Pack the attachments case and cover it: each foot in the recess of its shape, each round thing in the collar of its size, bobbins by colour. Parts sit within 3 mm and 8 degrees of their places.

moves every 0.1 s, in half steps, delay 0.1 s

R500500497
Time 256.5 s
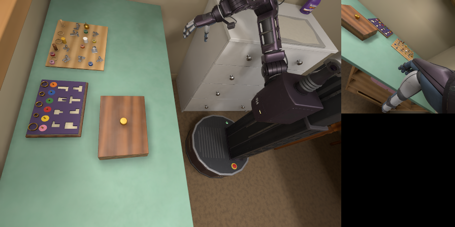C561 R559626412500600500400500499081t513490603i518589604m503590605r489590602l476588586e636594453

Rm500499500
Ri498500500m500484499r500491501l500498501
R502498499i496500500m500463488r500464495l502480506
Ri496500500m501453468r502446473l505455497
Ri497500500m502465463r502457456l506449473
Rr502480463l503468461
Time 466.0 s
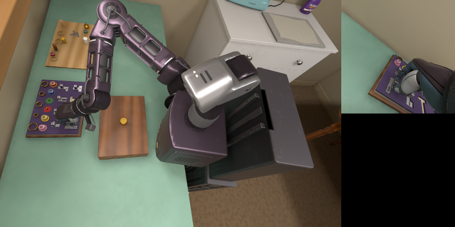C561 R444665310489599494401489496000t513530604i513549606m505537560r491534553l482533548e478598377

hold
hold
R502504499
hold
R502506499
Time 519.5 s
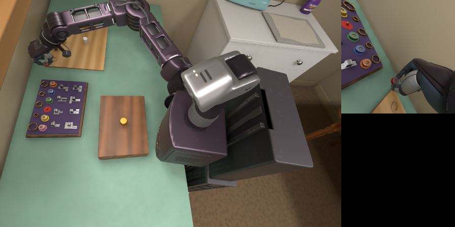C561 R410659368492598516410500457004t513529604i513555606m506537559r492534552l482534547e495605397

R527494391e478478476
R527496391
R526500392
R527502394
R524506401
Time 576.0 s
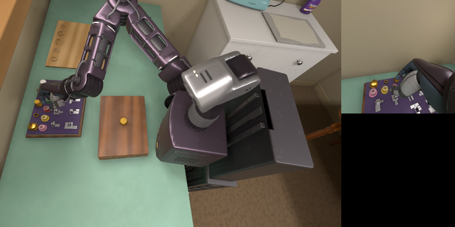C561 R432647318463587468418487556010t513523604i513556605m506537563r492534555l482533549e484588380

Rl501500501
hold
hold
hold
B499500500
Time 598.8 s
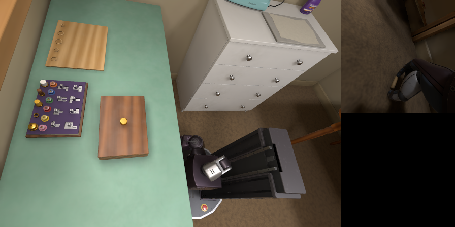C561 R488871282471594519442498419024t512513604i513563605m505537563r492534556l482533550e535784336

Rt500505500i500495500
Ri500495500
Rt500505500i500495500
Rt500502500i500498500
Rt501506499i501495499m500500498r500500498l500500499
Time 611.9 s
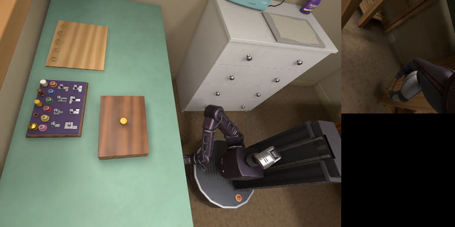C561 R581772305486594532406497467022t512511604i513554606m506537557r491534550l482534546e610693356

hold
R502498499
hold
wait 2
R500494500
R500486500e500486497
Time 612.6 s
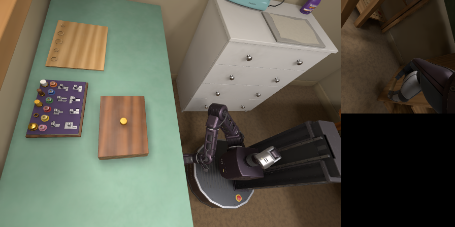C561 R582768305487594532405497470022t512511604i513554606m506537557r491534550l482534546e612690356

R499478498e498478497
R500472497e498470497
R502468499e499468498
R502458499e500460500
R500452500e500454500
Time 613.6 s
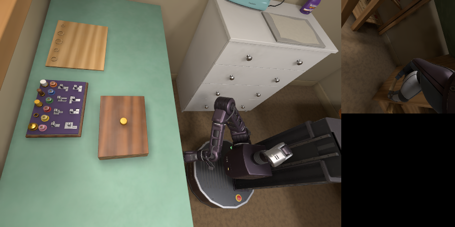C561 R582749305487594532405497470022t512511604i513554606m506537557r491534550l482534546e613672357

R502456499e499456498
R502454499e499454498
R499452498e499452498
R500452500e499452498
R500452500e499452498
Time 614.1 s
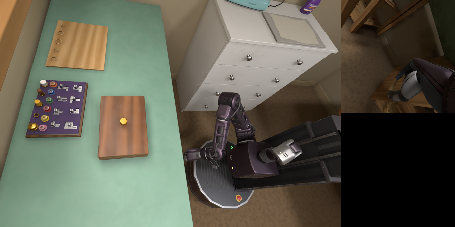C561 R582737305487594532405497470022t512511604i513554606m506537557r491534550l482534546e613660357

R502450499e500452500
R500450497e502452499
R502452499e502454499
R500456500e499456498
R500454500e500454500
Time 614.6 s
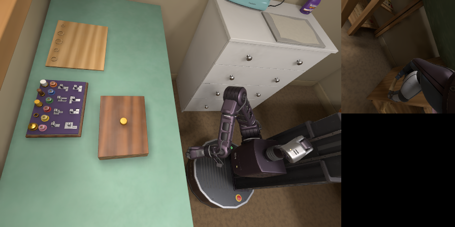C561 R582725305487594532405497470022t512511604i513554606m506537557r491534550l482534546e613648357

R500454500e499454498
R502450499e500452500
R502450499e500452500
R500452497e499452498
R500452497e499452498
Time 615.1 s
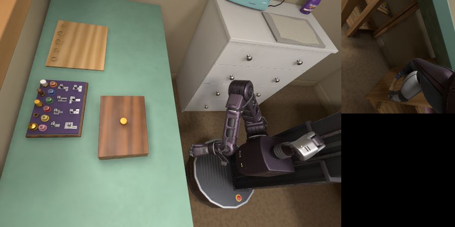C561 R582713305487594532405497470022t512511604i513554606m506537557r491534550l482534546e613636357

R502452499e500452500
R500452500e500452500
R500454500e499454498
R499452498e499454498
R502452499e499454498
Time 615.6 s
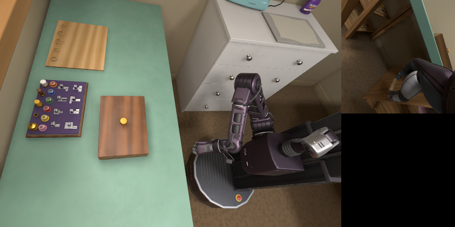C561 R582702305487594532405497470022t512511604i513554606m506537557r491534550l482534546e613624357

R502450499e502452499
R502452499e502452499
R500454497e500454497
R500454497e499456498
R502454499e500456500
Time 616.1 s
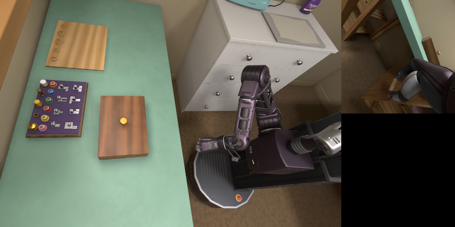C561 R582690305487594532405497470022t512511604i513554606m506537557r491534550l482534546e613613357

R500454500e500456500
R500456500e499456498
R500452497e500454500
R502454499e500454500
R502456499e499454498
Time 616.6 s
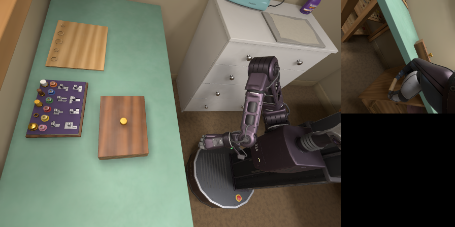C561 R582678305488594532405497470022t512511604i513554606m506537557r491534550l482534546e613601357

R502462499e495456496
R500468497e494462495
R500474497e496472495
R502482499e499482498
R502488499
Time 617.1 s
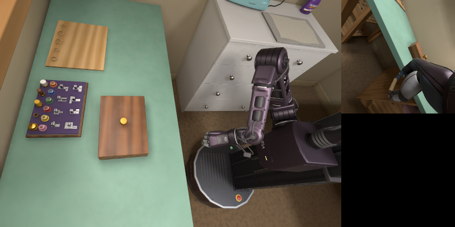C561 R582669305487594532405497470022t512511604i513554606m506537557r491534550l482534546e612591356

hold
hold
hold
hold
R500492500e499492498
R500480500e499480498
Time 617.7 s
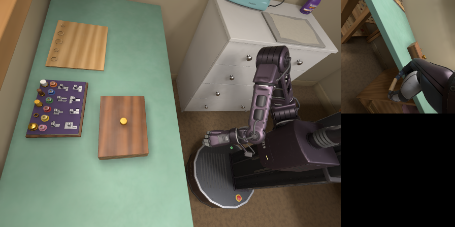C561 R582668305487594532405497470022t512511604i513554606m506537557r491534550l482534546e612590356

R502464499e499464498
R500450497e502454499
R500438497e507446503
R502442499e507448503
R502446499e504452502
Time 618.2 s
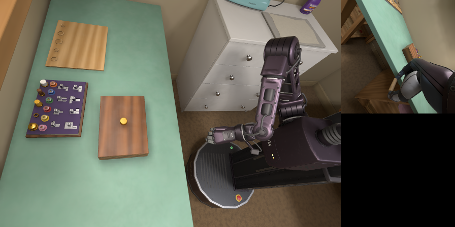C561 R582657305487594532405497470022t512511604i513554606m506537557r491534550l482534546e613581356

R502454499e500456500
R500456497e499456498
R502458499e498456497
R502454499e499454498
R502452499e499454498
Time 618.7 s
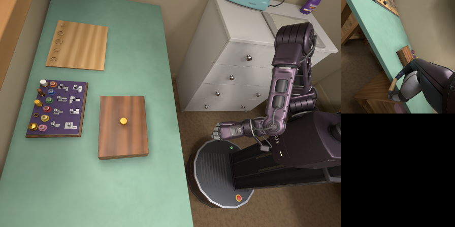C561 R582645305488594532405497470022t512511604i513554606m506537557r491534550l482534546e613569357

R500460497e495458496
R500474497e494468495
hold
hold
hold
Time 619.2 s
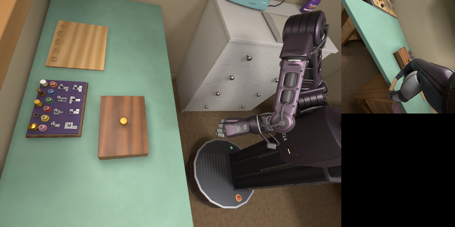C561 R582639305488594532405497470022t512511604i513554606m506537557r491534550l482534546e612560356

hold
hold
hold
B504500499
B512501497
B522502495
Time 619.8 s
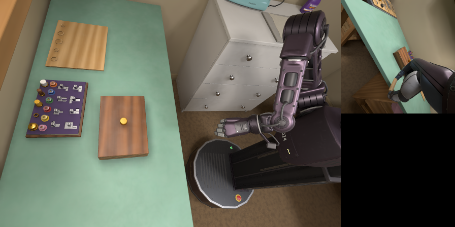C561 R581638306487594532405497470022t512511604i513554606m506537557r491534550l482534546e612561356

R494502499502500499500 B531503492
B540504489
B549505487
B556505486
B561505485
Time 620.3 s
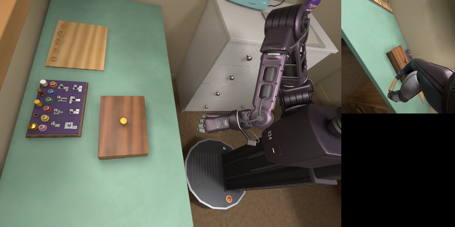C561 R562638308489594533404497474022t512511604i513554606m506537557r491534550l482534546e596561357

B566506484
B569506483
B570506482
B570506482
B568506483
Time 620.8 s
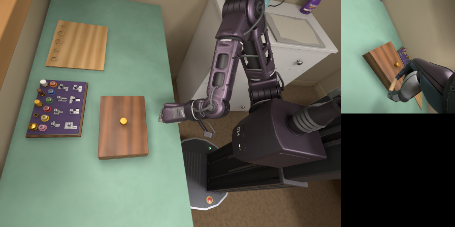C561 R526639314491594533402498480022t512511604i513554606m506537557r491534550l482534546e565561360

B565506484
B560506484
B554505486
B548504488
B540504490
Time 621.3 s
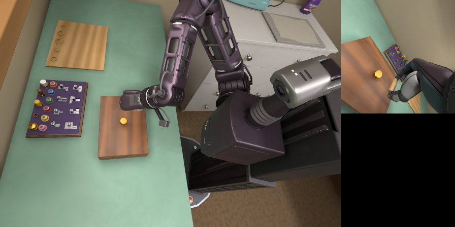C561 R495639320493594534401498485022t512511604i513554606m506537557r491534550l482534546e536560365

B530503492
B520502495
B510501497
hold
hold
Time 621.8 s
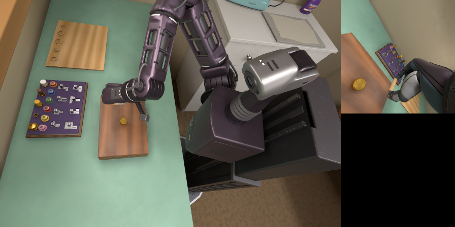C561 R484639324494594534401498487022t512511604i513554606m506537557r491534550l482534546e523560368

hold
hold
hold
hold
hold
R497494512
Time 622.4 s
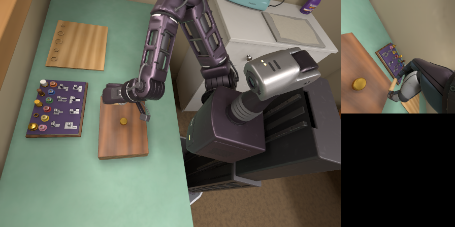C561 R484639324494594534401498487022t512511604i513554606m506537557r491534550l482534546e523561368

R491488531
R484486559
R479488580497500500500
R473492596e549524591
R469496604496500501500
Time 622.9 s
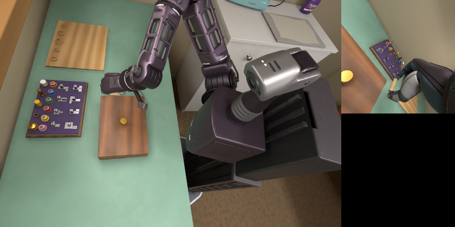C561 R481636334494594533401498487022t512511604i513554606m506537557r491534550l482534546e528562379

R469500607496500501500e550560600
R470502608e547580599
R468506610497500500500e547580585
R468508610497500500500e548576569
R468510610497500500500e544568554
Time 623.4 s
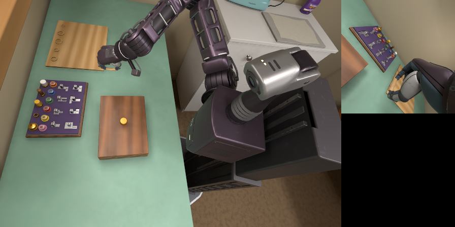C561 R473637361494595529401498487022t512511604i513554606m506537557r491534550l482534546e541577402

R470512608497500500500e540566545
R468516610496500501500
R468520610496500501500
R469524607497500500500
R469526604497500500500
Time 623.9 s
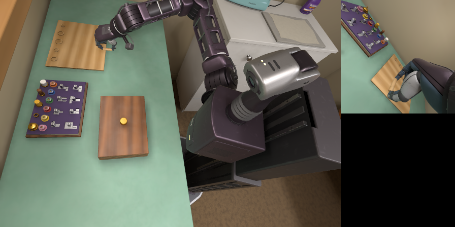C561 R465641389495597525401498487022t512511604i513554606m506537557r491534550l482534546e550592412

R471532603496500501500
R470538601
R472548597497500500500e480520497
R473556589497500500500
R477566574
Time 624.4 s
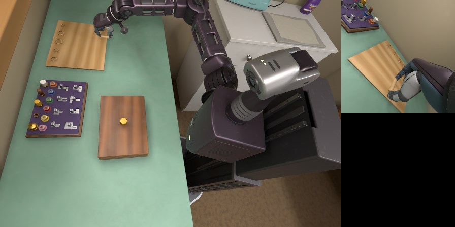C561 R458650415496598522401499487022t512511604i513554606m506537557r491534550l482534546e548599414

R483574555498500501500
R490566530
R495550511
R499530498
R500518497
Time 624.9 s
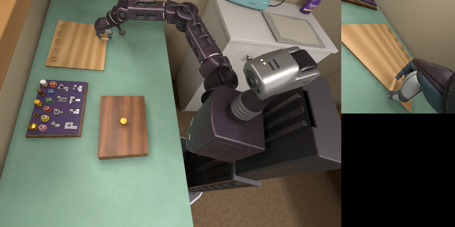C561 R454666428496598520401498487022t512511604i513554606m506537557r491534550l482534546e542607412

R502508496
hold
hold
hold
hold
hold
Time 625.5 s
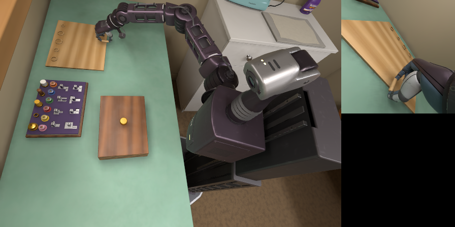C561 R454669428496598520401498487022t512511604i513554606m506537557r491534550l482534546e542608412

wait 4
R502496496
hold
hold
hold
R502502499
R502504499
R500504497
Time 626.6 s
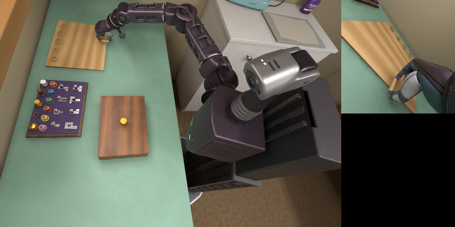C561 R454669428496598520401498487022t512511604i513554606m506537557r491534550l482534546e542608412

R500502497
hold
R502500499
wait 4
Rt501505500i501495499
Rt500502500i500498500
Rt500499500i500501500
Rt500497500i500503500
Rt500495500i500506500
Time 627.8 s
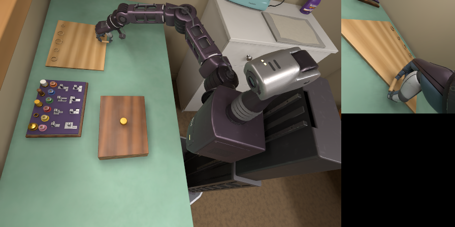C561 R454669428495598520401498487023t512510605i513554606m506537557r491534550l482534546e542609412

R500500497t501494500i500515500m500500502r500500502l500500501
Rt501498500i500516499m500499503r500500504
Rt501503500i500514499m500499504l500500501
Rt500507500i500506499m500500503r500500502l500500501
Rt500506500i500498500r500500502l500500501
